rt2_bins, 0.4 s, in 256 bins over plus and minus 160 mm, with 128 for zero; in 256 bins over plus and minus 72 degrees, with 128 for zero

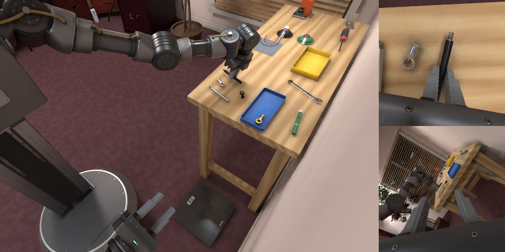R 559 179 107, 8 100 1, 68 -4 -73, 45. L 396 808 33, -19 6 -98, 28 96 0, 11. Camera 747 85 683, -40 46 -79, 79 61 -5

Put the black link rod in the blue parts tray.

0 128 128 128 128 128 128 151 169 107 142 130 130 91 255
